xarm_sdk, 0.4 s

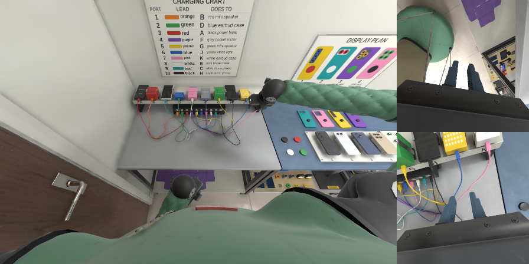R 629 -408 1005, 46 -8 -89, -16 -99 0, 30. L 277 -31 812, 4 -23 -97, 63 -75 20, 21. Base. Head -9 54. Camera 127 -17 1550, 57 -9 -81, -16 -99 0
right.set_servo_cartesian([629.4, -407.9, 1005.4, 179.9, -27.7, -9.4])
right.set_gripper_position(234)
left.set_servo_cartesian([277.0, -30.9, 811.7, 168.1, 6.4, 38.8])
left.set_gripper_position(163)
base.move(0.0, 0.0, 0.0)
head.move(-9.4, 54.3)

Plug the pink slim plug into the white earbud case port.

right.set_servo_cartesian([610.4, -418.9, 1008.0, 179.9, -27.6, -9.3])
right.set_gripper_position(465)
left.set_servo_cartesian([277.5, -30.7, 811.5, 168.1, 6.5, 38.8])
base.move(0.1, 0.0, 0.0)
